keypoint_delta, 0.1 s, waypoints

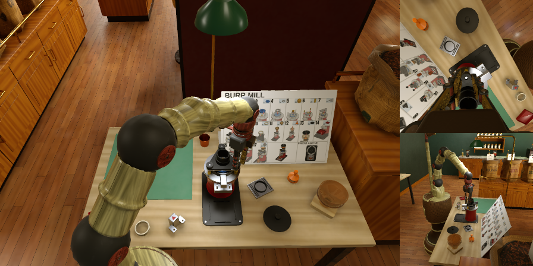R 136 846 604, 1 100 -1, -53 0 -85, 26. Base. Camera 1084, -1 75 67, 100 1 0

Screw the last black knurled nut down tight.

R500500501510499473491500526 B500499500
